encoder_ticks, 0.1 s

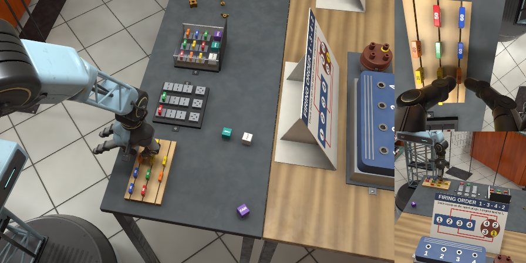R joints -19 42 31 123 -38 29 -104, 419 374 70, -8 0 -100, -100 -3 8, 13, tips 0 -19 175, 30 124 157, 0 17 178, -30 124 157. Torso joints 552. Camera 795 -154 1177, -17 49 -85, 97 24 -5
1834,2522,2399,3446,1617,2372,869,13,0,-19,175,30,124,157,0,17,178,-30,124,157,552

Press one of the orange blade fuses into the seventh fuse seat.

1833,2526,2397,3445,1613,2371,867,13,0,-20,176,30,124,157,0,17,178,-30,124,157,552
